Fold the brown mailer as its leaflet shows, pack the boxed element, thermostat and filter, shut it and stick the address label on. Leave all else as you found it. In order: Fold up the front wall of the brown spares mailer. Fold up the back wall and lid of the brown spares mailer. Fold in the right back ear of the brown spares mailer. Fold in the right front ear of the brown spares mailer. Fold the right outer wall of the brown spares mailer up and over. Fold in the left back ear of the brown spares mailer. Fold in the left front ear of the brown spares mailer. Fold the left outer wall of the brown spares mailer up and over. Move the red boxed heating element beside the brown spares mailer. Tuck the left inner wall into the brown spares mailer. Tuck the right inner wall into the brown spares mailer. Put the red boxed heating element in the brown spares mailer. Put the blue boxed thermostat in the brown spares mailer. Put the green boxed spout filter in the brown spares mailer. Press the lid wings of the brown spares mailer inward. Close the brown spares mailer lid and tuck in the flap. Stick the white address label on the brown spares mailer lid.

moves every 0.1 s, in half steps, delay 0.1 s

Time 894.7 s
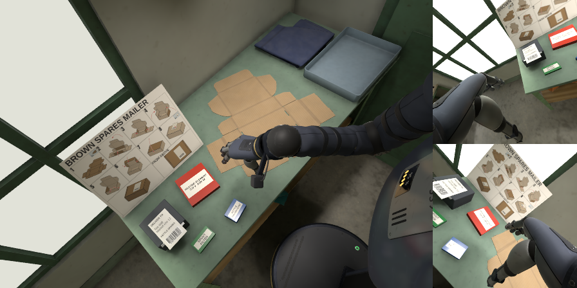C558 R489672335500600500412500547096t515488623i521606624m504606625r487607622l472604602e580661345 L465662237500600500588500453096t515512623i521394624m504394625r487393622l472396602e541644176

hold
Rm500498500
Ri498500500m500481499r500489501l500498501
Ri496500500m500456485r500458494l502476507
Ri495500500m502446462r502437467l506446496
Rm502461457r503452448l507440467
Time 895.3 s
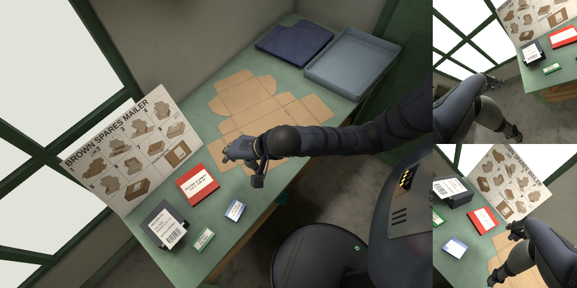C558 R489672335500600500412500547080t515488623i517606624m504559607r488560612l474574609e580661345 L465662237500600500588500453096t515512623i521394624m504394625r487393622l472396602e541644176

Ri498500500m502484471l505464455
Rr501497481l501491466
Rm500499494r500500496l500501485
Rt502501501i501501500m500498496r500499497l502498498
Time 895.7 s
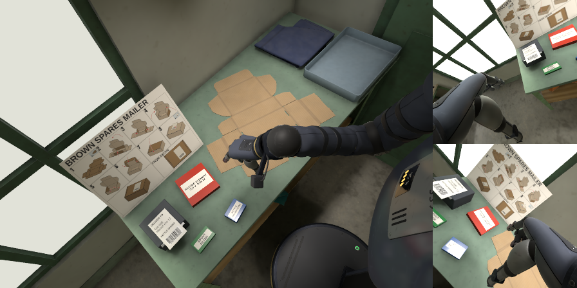C558 R489672335500600500412500547072t515488623i515605624m506543578r490539570l479538562e580661345 L465662237500600500588500453096t515512623i521394624m504394625r487393622l472396602e541644176

Rt500516501i507510496m499498490r500499491l501499493
Rt498524502i508508497m499499490r500499491l500500493
Rt497534503i506508497m500499491r500499492
Rt499532503i503508496
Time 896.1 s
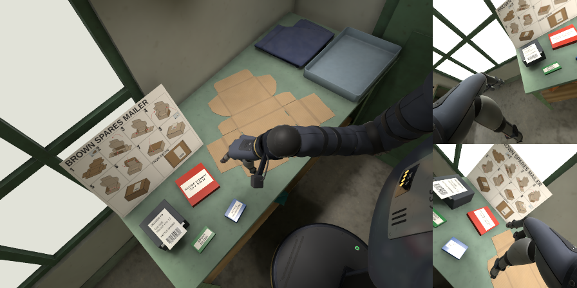C558 R489672335500600500412500547056t514506625i522611622m505542567r490538561l479538555e580661345 L465662237500600500588500453096t515512623i521394624m504394625r487393622l472396602e541644176

Rt504538496i502508496m500499498
Rt508546485i501507496
Rt507536484i501507495
Rt506525482i501507495
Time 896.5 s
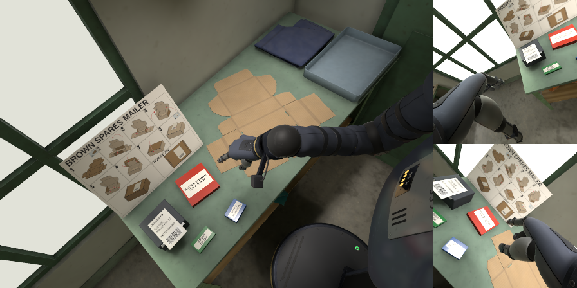C558 R489672335500600500412500547002t520563617i524619618m505541564r490538559l479538554e580661345 L465662237500600500588500453096t515512623i521394624m504394625r487393622l472396602e541644176

Rt504516482i500507495
Rt503513482i500507495
Rt502509484i500507495
Rt502506488i501507495
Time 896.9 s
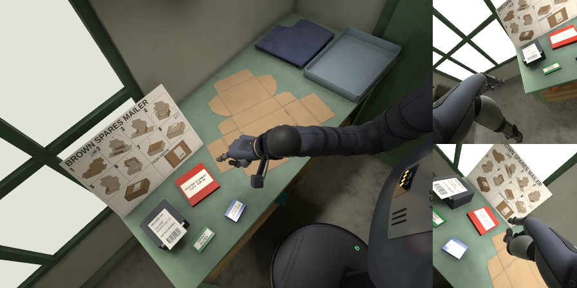C558 R489672335500600500412500547000t524579597i524623616m505541564r490538559l479538554e580661345 L465662237500600500588500453096t515512623i521394624m504394625r487393622l472396602e541644176

Ri501507495
Ri501507495 Lm500502500
Ri501507494 Li498500500m500519499r500511501l500502501
Rt500500499i500506494 Li496500500m500544485r500542494l502524507
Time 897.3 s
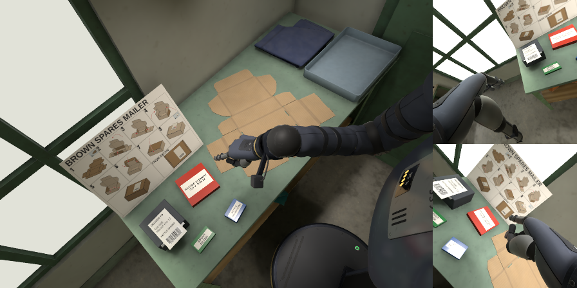C558 R489672335500600500412500547000t526584588i525630611m505541564r490538559l479538554e580661345 L465662237500600500588500453096t515512623i521394624m504396625r487394622l472396602e541644176

Ri500506494 Li495500500m501554462r502563467l506554496
Ri501506494 Lm502539457r503549448l507560468
Ri501506494 Li498500500m502516471l505536455
Ri501506494 Lm501503489l501509466
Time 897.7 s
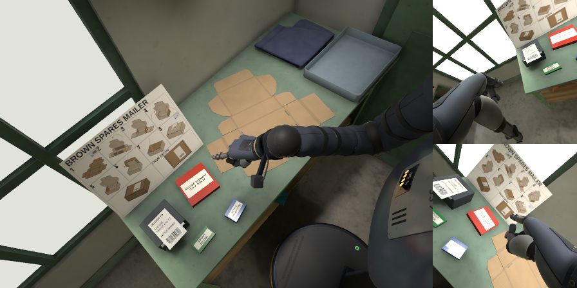C558 R489672335500600500412500547000t526584587i526634607m505541564r490538559l479538554e580661345 L465662237500600500588500453071t515512623i516396624m506456581r490461574l479462576e541644176

Ri501506494 Lm500501494r500500496l500499485
Ri501506494 Lm500500495r500499495
Ri500506494 Ll500499497e491482479
Ri500506493 Lr500500498e478454449
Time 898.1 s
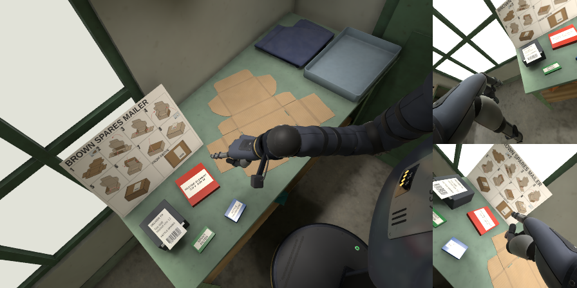C558 R489672336500600500412500547000t526584587i526640601m505541564r490538559l479538554e580661345 L465662237500600500588500453072t515512623i515394624m506456574r490460567l478461560e540643175

Ri500505494 Lr500500499e466434433
Le462426433
Le460422440
Le456418448
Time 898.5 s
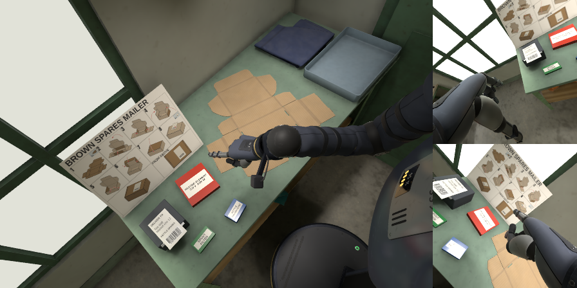C558 R489672335500600500412500547000t526584587i526645596m505541564r490538559l479538554e580661345 L464662237500600500588500453072t515512623i515394624m506456574r490460566l478460559e532627161

Le453418455
Le452418464
Le454420472
Le454422480
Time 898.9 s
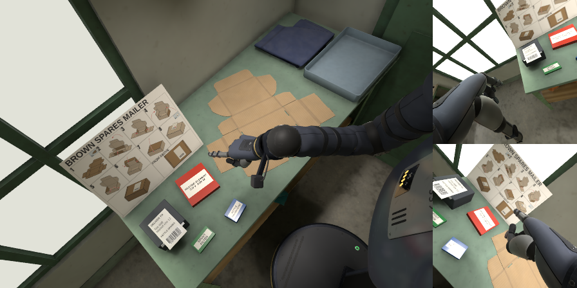C558 R489672335500600500412500547000t526584587i527645595m505541564r490538559l479538554e580661345 L465662237500600500588500453072t515512623i515394624m506456574r490460566l478460559e524614154

Le455426487
Le458434491
Le462440496
Le467450500
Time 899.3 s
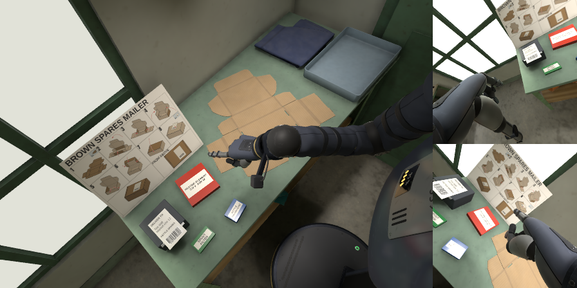C558 R489673335500600500412500547000t526584587i527645595m505541564r490538559l479538554e580661345 L465662237500600500588500453072t515512623i515394624m506456574r490460566l478460559e513595151

Le478468501
hold
hold
hold
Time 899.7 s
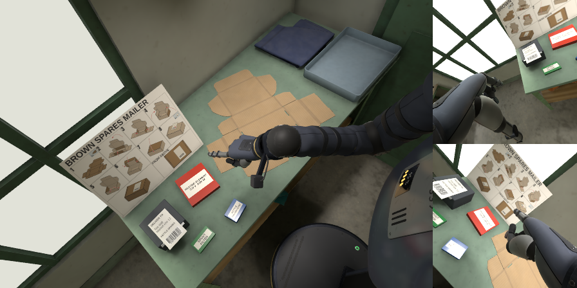C558 R489672335500600500412500547000t526584587i527645595m505541564r490538559l479538554e580661345 L464662237500600500588500453072t515512623i515394624m506456574r490460566l478460559e510591151

Re494492532
Re486478574
Re477466595
Re473458596
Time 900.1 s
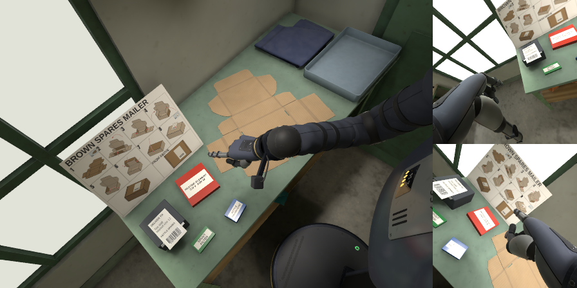C558 R489672335500600500412500547000t526584587i526645595m505540564r490538559l479538554e577657358 L465662237500600500588500453072t515512623i515394624m506456574r490460566l478460559e510591151

Re469450591
Re467444583
Re464442575
Re462438569
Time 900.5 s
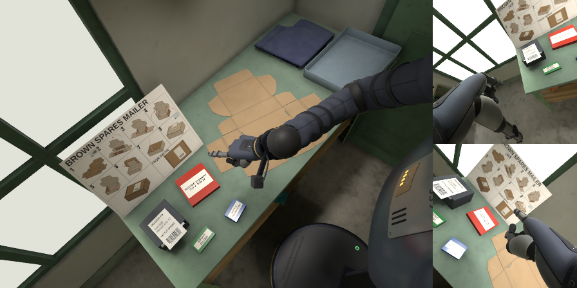C558 R489673335500600501412500547000t526584587i526645595m505540564r490538559l479538554e572648372 L465662237500600500588500453072t515512623i515394624m506456574r490460566l478460559e510591151

R500498500e462434562
Re458430554
Re458428547
R500500500e457426540
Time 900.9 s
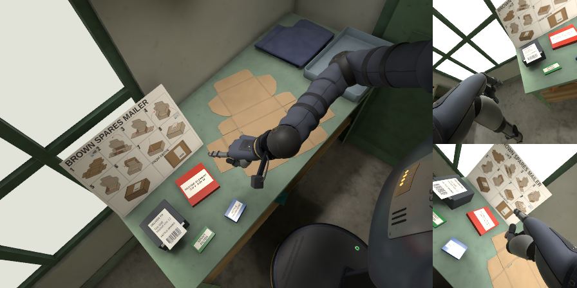C558 R489672335500600500412500547000t526584587i526645595m505540564r490538559l479538554e564634385 L465662237500600500588500453072t515512623i515394624m506456574r490460566l478460559e510591151

Re457424535
Re455424527
Re453420521
Re452418514
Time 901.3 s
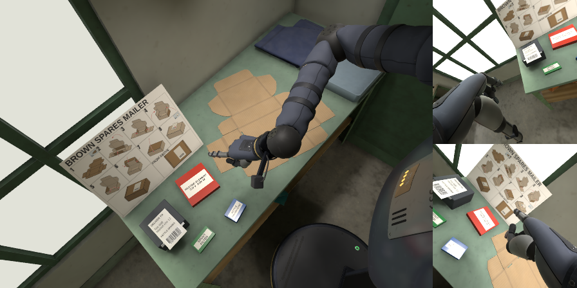C558 R489673336500600500412500547000t526584587i526645595m505540564r490538559l479538554e554619393 L464662237500600500588500453072t515512623i515394624m506456574r490460566l478460559e510591151

Re452416506
Re452416499
Re451414492
Re449412483
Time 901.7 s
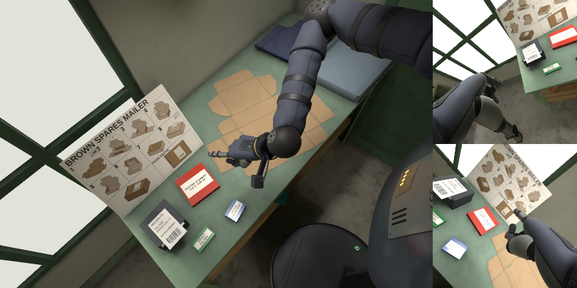C558 R489673335500600500412500547000t526584587i526645595m505540564r490538559l479538554e541596394 L464662237500600500588500453072t515512623i515394624m506456574r490460566l478460559e510591151

Re451412475
Re453418468
Re470446477
hold
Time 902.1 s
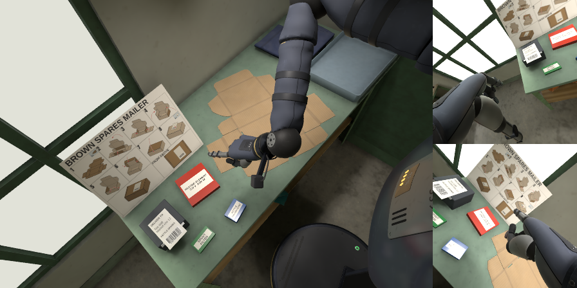C558 R489672336500600500412500547000t526584587i526645595m505540564r490538559l479538554e534583389 L464662237500600500588500453072t515512623i515394624m506456574r490460566l478460559e510591151

hold
R501500502
hold
B500500498
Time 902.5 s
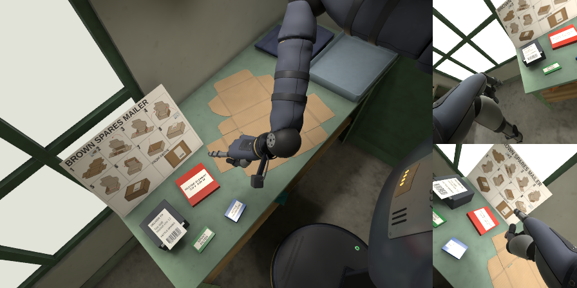C558 R489672336500600500412500547000t526584587i526645595m505540564r490538559l479538554e532580388 L465662237500600500588500453072t515512623i515394624m506456574r490460566l478460559e510591151

B501500490
B501500477
L501500504 B502500464
B503500452
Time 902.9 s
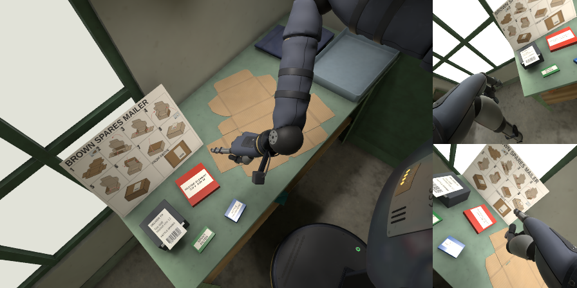C558 R493672341500600500415500553000t526584587i526645595m505540564r490538559l479538554e539580391 L462662244500600500585500448072t515512623i515394624m506456574r490460566l478460559e503591156

R504500505 L499498506 B503500441
B503500433
R501500502 B504500428
B505500424
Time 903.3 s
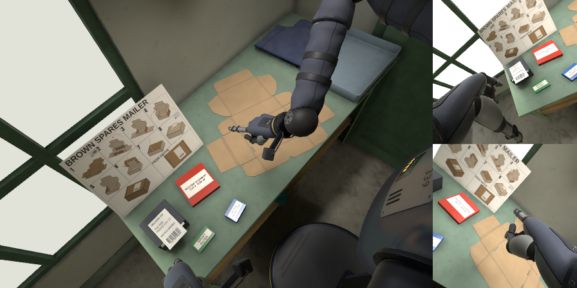C558 R505672355500600500425500566000t526584587i526645595m505540564r490538559l479538554e555580396 L458662265500600500575500434072t515512623i515394624m506456574r490460566l478460559e486591168

B504500423
L501500502 B504500425
B504500429
B504500435
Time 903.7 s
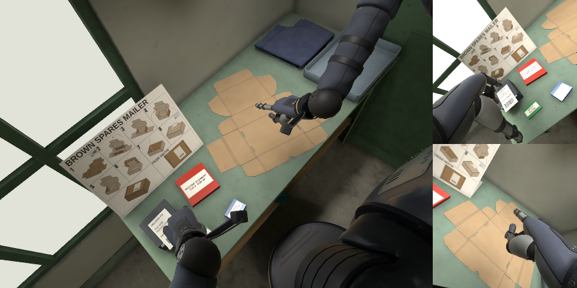C558 R526673372500600500443500582000t526584587i526645595m505540564r490538559l479538554e589580399 L459662296500600500557500418072t515512623i515394624m506456574r490460566l478460559e460591199

B503500444
B502500455
B502500467
L499500496 B501500481
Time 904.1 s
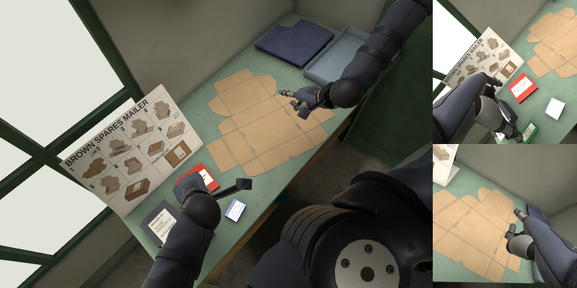C558 R539673378500600500455500589000t526584587i526645595m505540564r490538559l479538554e604580397 L463662312500600500545500411072t515512623i515394624m506456574r490460566l478460559e451591214

hold
R498500497
hold
L499500498
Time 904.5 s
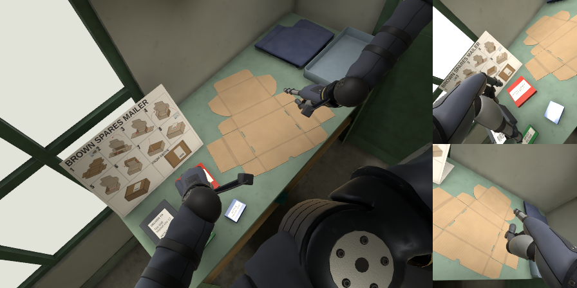C558 R541672379500600500457500590000t526584587i526645595m505540564r490538559l479538554e608580396 L464662314500600500543500410072t515512623i515394624m506456574r490460566l478460559e450591218

hold
R501500502
hold
hold
